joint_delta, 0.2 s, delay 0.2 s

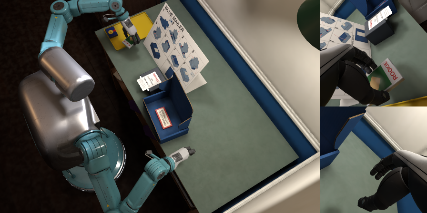R joints -8 55 44 137 60 -75 19, 439 -416 143, 27 1 -96, 96 1 27, 56, tips 15 12 125, 21 82 126, 4 82 126. L joints 96 65 -81 91 115 -69 -52, 534 309 103, 0 1 -100, -31 95 1, 53, tips 15 -11 124, 21 -79 125, 4 -79 125. Torso joints 203. Base. Camera 198 -603 1407, 20 33 -92, 87 -49 1

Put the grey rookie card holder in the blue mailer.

R500500499500499501500501t501501500i500500500 L528473468716284625946485t501484498i500510499m500506499
